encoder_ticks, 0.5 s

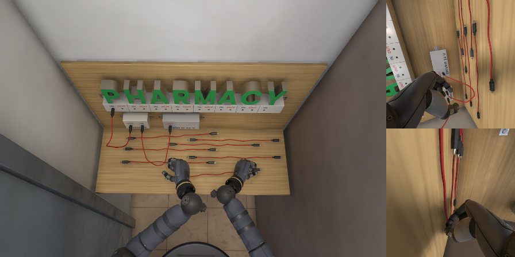R joints 9 7 -31 88 -53 -72 15, 534 -237 11, 14 -81 -57, 99 12 6, 0, tips 14 37 124, 16 58 126, 6 44 64, -10 41 57, -22 41 51. L joints 15 8 -47 110 -42 -89 -5, 506 123 128, 33 75 -57, -91 41 1, 17, tips 15 -24 125, 15 -69 125, 6 -43 74, -10 -40 66, -21 -39 59. Torso joints 801. Base. Camera 190 21 1287, 39 1 -92, 2 -100 0
2145,2128,1694,3048,1444,1224,2224,0,14,37,124,16,58,126,6,44,64,-10,41,57,-22,41,51,2217,2138,1513,3296,1573,1033,1994,17,15,-24,125,15,-69,125,6,-43,74,-10,-40,66,-21,-39,59,801,0,0,2048

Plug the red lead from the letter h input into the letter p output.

2197,2198,1708,3084,1616,1219,2189,0,16,47,121,18,46,122,6,45,63,-10,43,56,-21,41,51,2224,2045,1485,3134,1467,1013,2119,16,15,-24,125,15,-69,125,6,-44,74,-10,-40,66,-21,-39,59,802,0,0,2048
